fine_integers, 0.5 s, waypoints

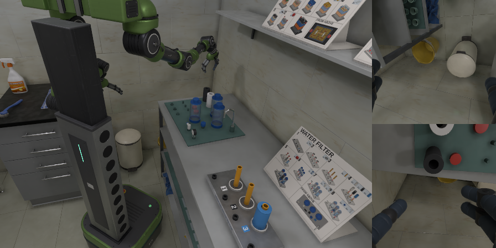R 844 -224 274, 11 17 -98, -85 53 0, 68, tips 0 -43 146, 12 42 146, -12 42 147. L 300 255 157, 41 -17 -90, -51 78 -37, 126, tips 0 75 145, 12 -74 147, -12 -74 147. Base. Camera -690 -847 883, 74 38 -56, 48 -87 4
84444,-22433,27382,-14353,25879,1416,6818,0,-4347,14580,1152,4190,14647,-1151,4172,14665,29990,25456,15667,-8514,26311,-4151,12610,0,7518,14543,1152,-7407,14654,-1151,-7406,14654,0,0,0

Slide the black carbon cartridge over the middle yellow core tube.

84542,-22272,15340,-14366,25904,1412,6832,0,-4341,14585,1151,4222,14649,-1151,4237,14661,30054,25568,3642,-8526,26332,-4164,12610,0,7519,14542,1152,-7410,14652,-1152,-7410,14652,0,0,0
